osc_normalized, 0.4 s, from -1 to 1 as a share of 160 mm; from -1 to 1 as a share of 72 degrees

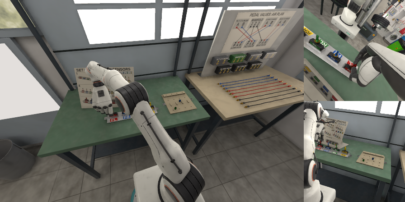R 559 254 915, 0 -1 -100, -100 -4 0, 1, tips 24 50 153, 26 81 156, 9 64 89, -15 61 79, -31 59 72. Base. Camera 20 133 1492, 68 -21 -70, -30 -95 0

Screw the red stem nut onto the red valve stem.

[0.001, -0.008, 0.007, 0.002, -0.002, 0.171, 0.91, 0.004, -0.026, 0.001, -0.001, 0.023, 0.001, 0.000, 0.000, 0.000, 0.000, 0.000, 0.000, 0.000, 0.000, 0.000, 0.000, 0.000, 0.000]
